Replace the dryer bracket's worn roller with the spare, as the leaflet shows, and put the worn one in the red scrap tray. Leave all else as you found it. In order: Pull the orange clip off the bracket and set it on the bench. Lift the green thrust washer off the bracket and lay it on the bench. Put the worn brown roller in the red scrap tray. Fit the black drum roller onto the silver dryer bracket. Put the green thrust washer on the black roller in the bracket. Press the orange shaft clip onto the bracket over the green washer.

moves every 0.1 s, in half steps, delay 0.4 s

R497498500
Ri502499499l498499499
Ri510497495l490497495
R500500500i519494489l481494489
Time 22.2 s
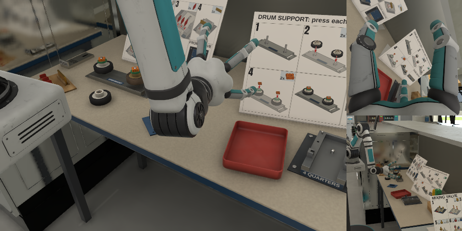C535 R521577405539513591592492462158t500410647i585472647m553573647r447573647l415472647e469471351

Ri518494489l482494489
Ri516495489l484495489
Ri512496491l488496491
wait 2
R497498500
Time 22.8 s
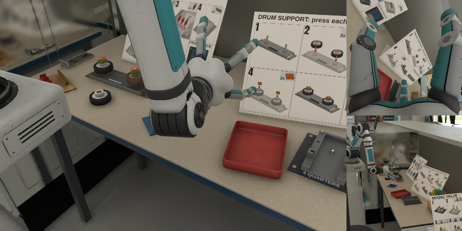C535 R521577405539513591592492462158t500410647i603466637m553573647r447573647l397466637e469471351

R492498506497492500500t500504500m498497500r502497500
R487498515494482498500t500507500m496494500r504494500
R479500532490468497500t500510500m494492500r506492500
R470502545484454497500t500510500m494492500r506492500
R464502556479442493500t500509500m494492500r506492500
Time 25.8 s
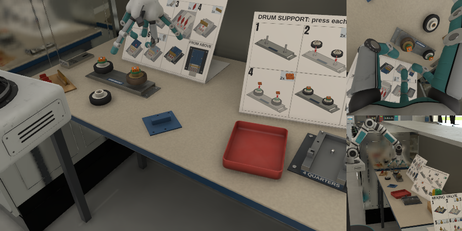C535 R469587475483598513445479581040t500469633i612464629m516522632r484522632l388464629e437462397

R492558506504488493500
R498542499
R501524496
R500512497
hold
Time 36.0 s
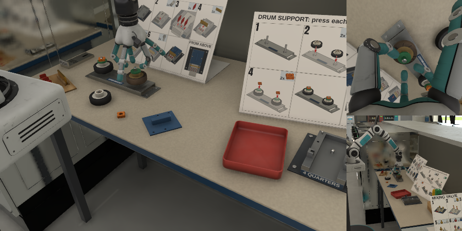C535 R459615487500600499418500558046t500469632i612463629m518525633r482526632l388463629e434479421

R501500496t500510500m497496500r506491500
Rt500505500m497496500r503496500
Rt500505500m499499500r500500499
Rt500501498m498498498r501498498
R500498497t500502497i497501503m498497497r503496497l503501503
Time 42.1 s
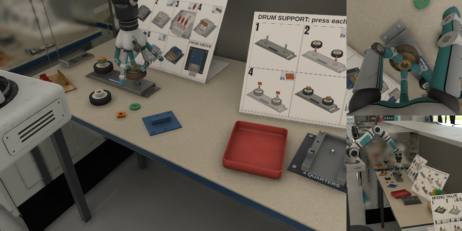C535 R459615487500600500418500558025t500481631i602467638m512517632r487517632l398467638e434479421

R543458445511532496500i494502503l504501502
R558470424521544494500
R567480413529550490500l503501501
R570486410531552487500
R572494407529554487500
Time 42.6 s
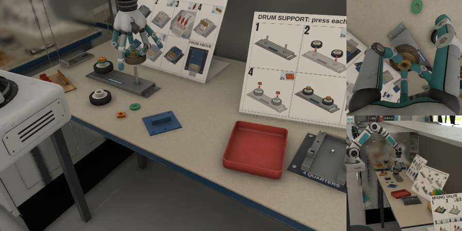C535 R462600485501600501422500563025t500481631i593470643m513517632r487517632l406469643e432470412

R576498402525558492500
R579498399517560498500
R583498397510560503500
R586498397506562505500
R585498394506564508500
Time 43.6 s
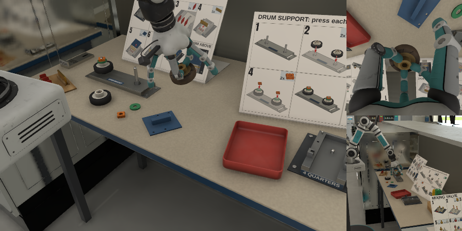C535 R502595437525594522511475596025t500481631i589471645m513517632r487517632l410471645e438456382

R578510412490554534500
R575522416490552531500
R567536423491548526500
R551556438494538516500
R534568456496526507500
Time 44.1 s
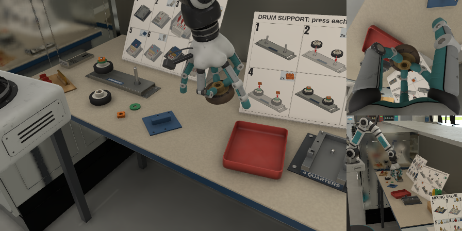C535 R523596410519598509564481575025t500481631i589471645m513517632r487517632l410471645e449459376

R516560477499514502500
R504542493
R497520497t500514490m490488489r511487488l501500501
R496504499
R497498500
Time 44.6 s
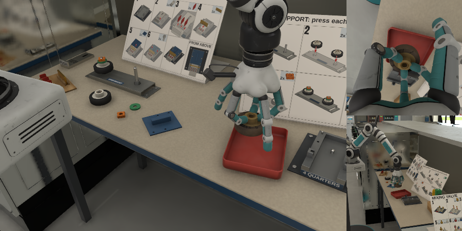C535 R539608392499600500589500545025t500481631i589471645m513517632r487517632l410471645e469473374

hold
hold
hold
R496496499
R494496501
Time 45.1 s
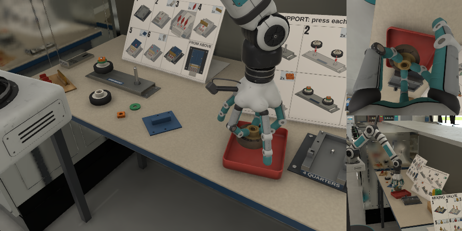C535 R539614391500600500590500543025t500481631i589471645m513517632r487517632l411471645e473476374

hold
hold
hold
R498510499
R500522497
R500538497
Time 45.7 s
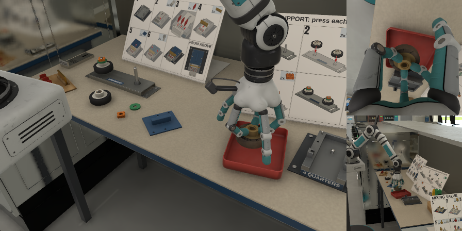C535 R539614391500600500590500543025t500481632i589471645m513517632r487517632l411471645e473476374

R500544497
R498542499
R498530499
R497520500
R497514500
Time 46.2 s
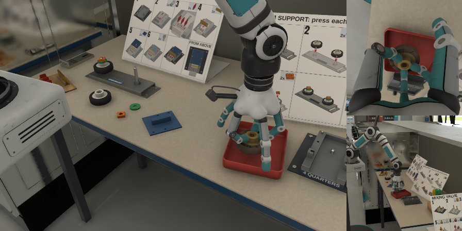C535 R539621391500600500590500543025t500481632i589471645m513517632r487517632l411471645e475479375

R498506499
hold
hold
hold
R497500500t500507495m494493495r506493494
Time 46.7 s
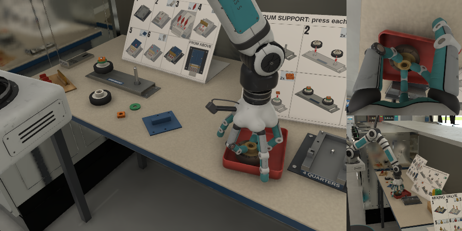C535 R540628391500600500590500543025t500481632i589471645m513517632r487517632l411471645e479484376

Rt500501500m500499500r500499500
Rt500499500m500501500r500501500
R497494497m501501500r500501500
R497480497t500499500r500501500
R497462500t500499499m501501499r499501499
R496436502t500495499i502499499m502504499r497504499l498500499
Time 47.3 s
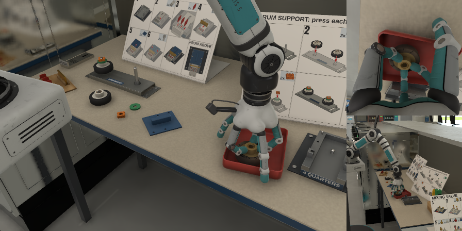C535 R540628391500600500590500543026t500480632i589471645m513517632r487517633l411471645e479485376

R489416504500496500500t500493500i512496493m503505500r496505500l488496493
R470400517501490496500t500494501i513496492l484495490
R449396533502482491500i513496492l484495489
R424412551504474483500i511497493l488496491
R405436561509468474500i508497494l491497493
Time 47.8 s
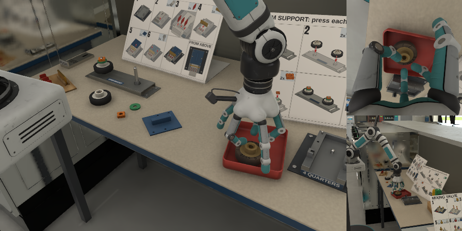C535 R539618391500600500590500544033t500476631i590471645m515520632r485520632l410471645e476480375

R391462568511464468500t500499500i508497494l494498495
R389480571513462469500
R387494573508460481500
R390498573503460490500
R395500574500462497500i501500499
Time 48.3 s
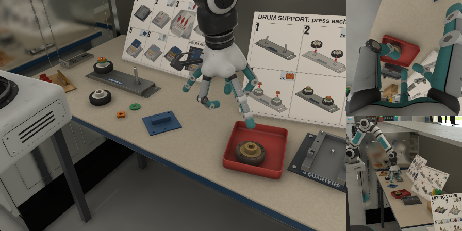C535 R522597404516599506577484562041t500471632i608465633m517523632r483523633l389464631e452461374

R400500570499464502500
R413500561499468504500
R427500551499472504500
R423500555498470506500
R408498567496466505500
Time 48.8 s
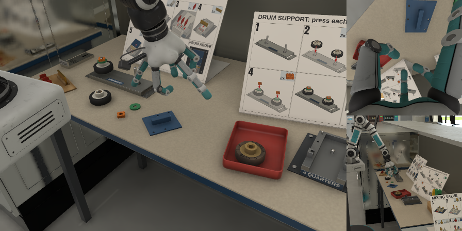C535 R493595423525595518548472583042t500471632i612463630m517523632r483523633l388463629e433453375

R396498575497464503500
R393500575497462503500
R397502573492462506500
R404502571484464510500
R406510570476464514500
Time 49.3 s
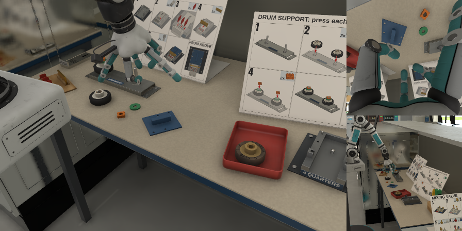C535 R470595440517596521522475594042t500471632i613463629m517523632r483523633l388463629e426452378

R407522568471466513500
R416540563477470509500
R430556553484474507500
R452570533491482505500
R473576517496490502500
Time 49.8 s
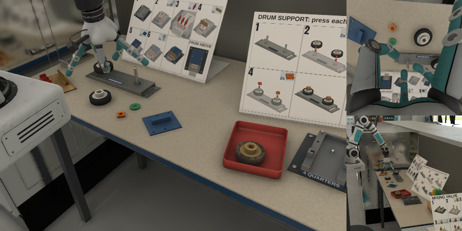C535 R443597458505599511490490599042t500471632i613463629m517523632r483523633l388463629e421454389

R491564505502496501500
R500546500502498501500
R503522497
hold
hold
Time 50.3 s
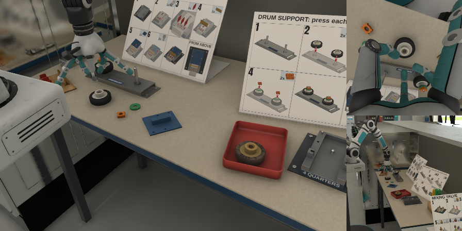C535 R428614468500600499474501596042t500471632i613463629m517523632r483523633l388463629e419466411

hold
hold
R503498497
hold
R503500497
hold
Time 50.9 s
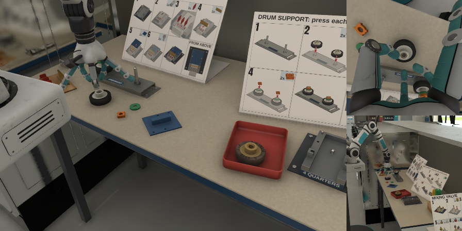C535 R428618469500600500473500596042t500471632i613463629m517523632r483523633l388463629e420469415

hold
hold
R501514498
R500530500
R500540500
R500538500
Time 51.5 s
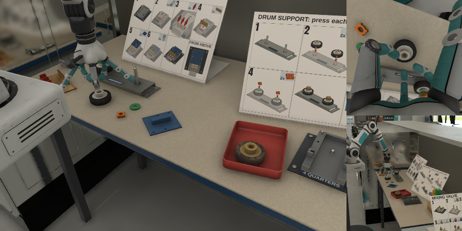C535 R429619469500600500473500596042t500471632i613463629m517523632r483523633l388463629e420470415

R501528498
R503516497t500502500m499499500r501499500
R501506496t500506500m497496500r503496500
R500502497t500509500m495494500r505493500
R500500497t500510500m494492500r507491500
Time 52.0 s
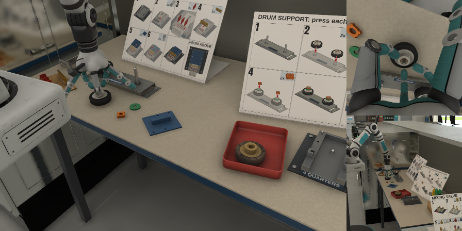C535 R429626469500600499473501596042t500471632i613463629m517523632r483523633l388463629e421474420

Rt500501499m499499499r501499499
Rt500505495i497501503m497495496r504495495l503501503
Rt500511490i494502505m494491491r507490490l506502505
R501496498t500515488i494502505m492488490r509487489l506502505
R501484498t500514490i494502505m492489492r508489491l506502505
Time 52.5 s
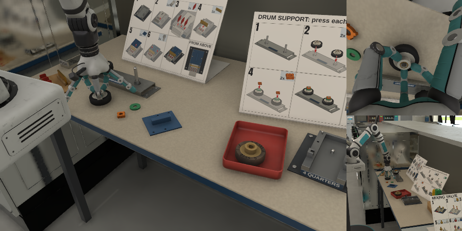C535 R429629469500600500473500596027t500479633i613463629m513518632r487518633l388463629e421476422

R501468498t500515490i494502505r509488491l506502505
R503450497i494502505l506502505
R504434498500498500500i494502504l506502504
R515414507503490500500i494502504m492488490r509487489l506502504
R528404516503482500500i493502504
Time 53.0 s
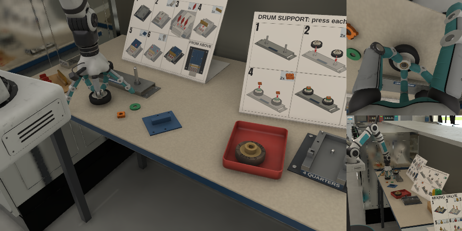C535 R429628469500600500473500596024t500480631i607465634m511516631r488517631l394465635e421475421

R549414525507470498500i493502504l505502503
R566438536509458495500
R579464545507450495500i495502502
R584486549500446497500i496501502l503501501
R581500546493450499500
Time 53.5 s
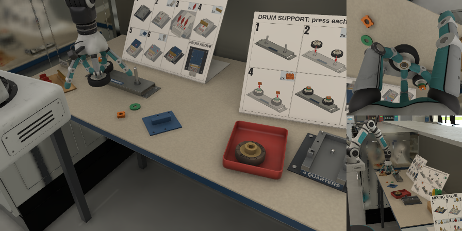C535 R432609471500600501467499594024t500481631i598468641m511517631r488517632l402468641e420465410

R571504540490456500500i498501501l503501501
R551508527493468499500l503501501
R531512516497480500500
R515518504500490500500
R506520499
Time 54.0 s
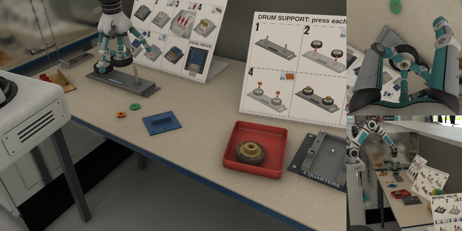C535 R452601483500600504430498571024t500481631i590470645m511517631r487517632l408470644e428468411

R500512497
R500504497
hold
hold
R500504497
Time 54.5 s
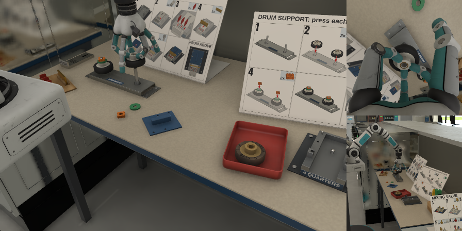C535 R459606487500600500418500557024t500481631i589471645m511517631r487517632l411471645e433474417

R498512499
R498518499
R500520497
R501528496
R501536496
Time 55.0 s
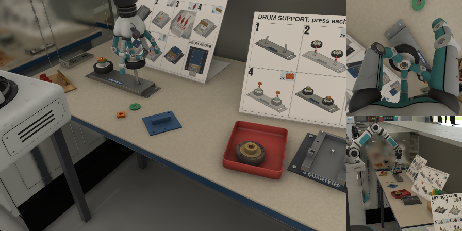C535 R459607487500600500418500558024t500481631i589471645m511517631r487517632l411471645e433475417

R501540498
R501538498m493487491
R501528498
R500518497
R500508497
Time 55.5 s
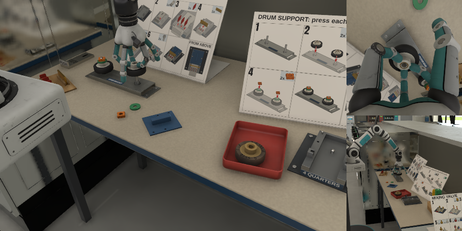C535 R459614487500600500418500558024t500481631i589471645m511517631r487517632l411471645e434479421

hold
hold
hold
hold
R501500496t500508495m496493496r504493495
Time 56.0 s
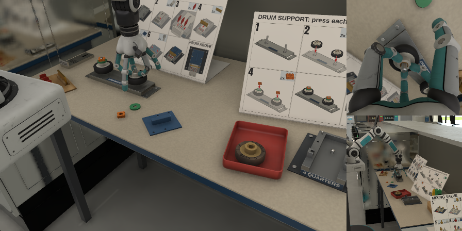C535 R459622488500600500418500558024t500481631i589471645m511516631r488517632l411471645e435483424

Rt500501500m500499500r500499500
Rt500499500m500501500r500501500
R501496498m501501500r500501500
R501484498t500499500r500501500
R500466497t500498500i502499499m501501500r499501500l498499499
R501448496t500494499i503499499m503504499r497504499l497499499
R502436491t500491500i512496493m505507500r495507500l487496493
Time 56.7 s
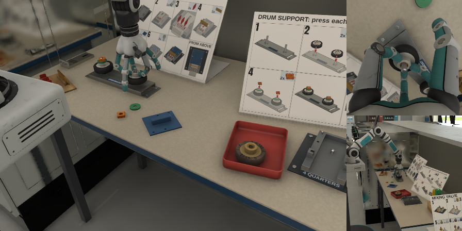C535 R459622487500600500418500558026t500480632i589471645m512517632r487517632l411471645e435483424

R501438467i513496492l484495490
R501446436503500500500t500496501i513496492m503504501l485495490
R502468403i511496492m502502501l489496491
R504492386i510497492l493497494
R502526395
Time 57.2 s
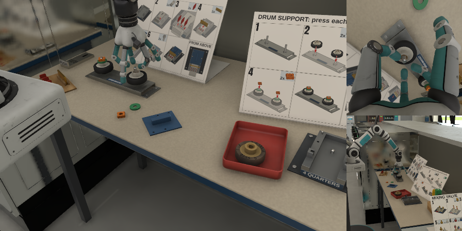C535 R459612487500600500418500558036t500473632i593470643m515521631r484521632l406470643e433477419

R502552416496500502500l497499498
R502572444i502499498
R501578470
R500564487
R501542496
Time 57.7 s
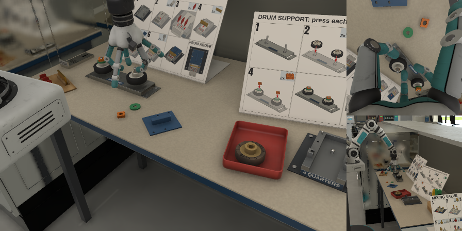C535 R459607464500600502418499558046t500469633i610464631m518525633r482525633l389464630e432465405

R500522497
R500510497l498499498
R501504498
R501500498
Rl499500499
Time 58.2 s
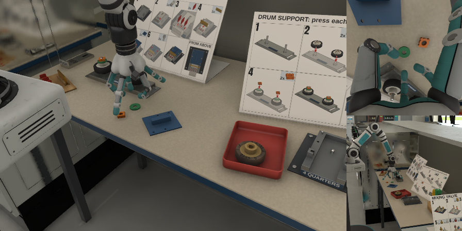C535 R460624456499600500418500558046t500469633i612464629m518525633r482525633l389464631e438472412

hold
R501500498
R501512496
R502526494
R501536496
R501536496
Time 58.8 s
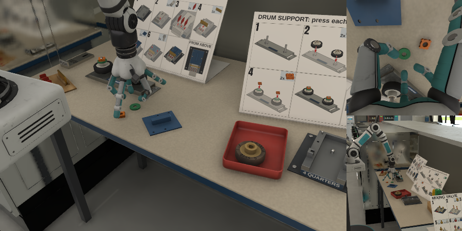C535 R460626456500600500418500558046t500469633i612464629m518525633r482525633l388463629e438473413

R500526497
R501512498m499499500r501499500
R501504498t500503500m497496500r503496500
R500502497t500507500m495493500r505493500
Rt500510500m494491500r506491500
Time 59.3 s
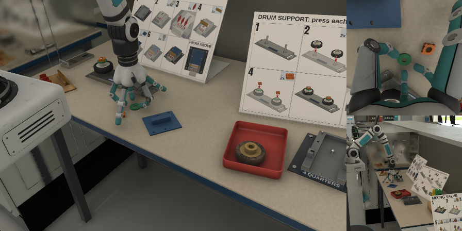C535 R460633456500600500418500558046t500469633i612464629m518525633r482525633l389464631e440478417

Rt500506500m497496500r503496500
R501498498t500500499m500499500r500499500
Rt500502498i499500501m499498498r501498498l499500499
R501498498t500503497i496501504m498497497r502497497l502501502
R500486497i494502505l504501503
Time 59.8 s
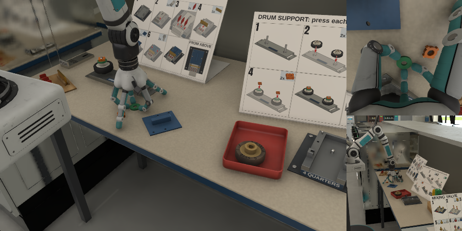C535 R460635456500600500418500558032t500476633i612464629m514519633r486519633l389464631e441480418

R500468497i494502505l504501503
R501448498t500504499i494502505m498498499l504501503
R502430501t500504498i494502505m497497498r503497498l506502505
R500408513i494502504l506502505
R500394528t500504497i494502504l506502504
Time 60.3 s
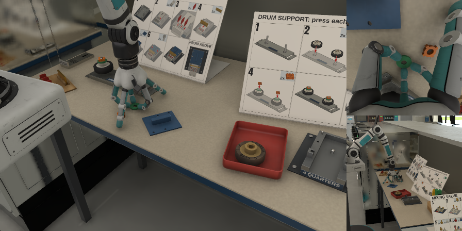C535 R460633456500600500418500558030t500476632i608465634m514518632r486518632l392465634e441479418

R499404551503500497500i495502503
R500428575504500498500i494502504l503501502
R499464598i494502503l505502503
R500492607499500502500
R500514591496500502500i497501502
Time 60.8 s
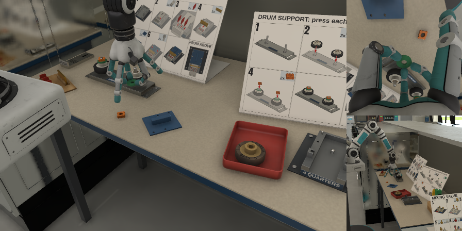C535 R460611460500600501418500558030t500477632i599468640m514518632r486518632l400467640e434467407

R499526564i496501502l503501502
R500530531
R499526507i498501500l502501501
R500516497i499501500l501500500
hold
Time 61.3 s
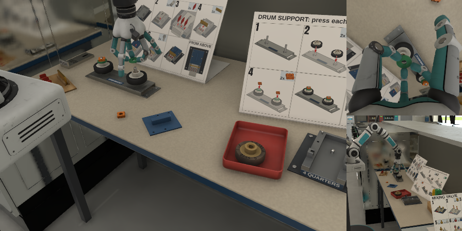C535 R460607485500600500418501558030t500477632i593470644m514518633r486518632l405469643e432472415

Rl501500500
Rl502501501
hold
R500506497
R500514497
R500520497
R500520497
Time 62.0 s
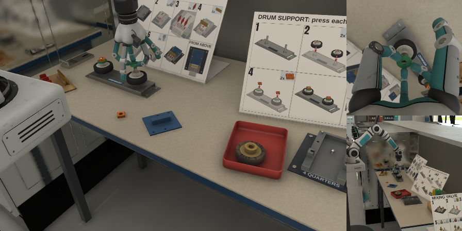C535 R459612488500600500418500558030t500477632i589471645m514518633r486518632l409471644e433477420

R500520497
R503518497
hold
hold
hold
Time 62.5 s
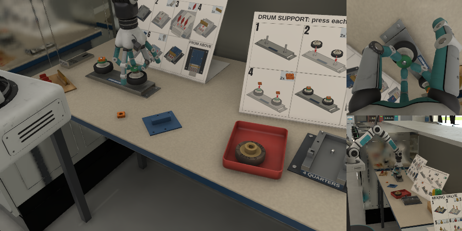C535 R459616488500600500418500558030t500477632i589471645m514518633r487519632l410471645e434479421

R500500497t500503499m497497498r502497498l501500500
R500498497t500501499m499499499r501499499
R501484496t500499500m500501500r500501500l499500500
R501466496m501501500l499500500
R499448486t500498500m501501500r499501500
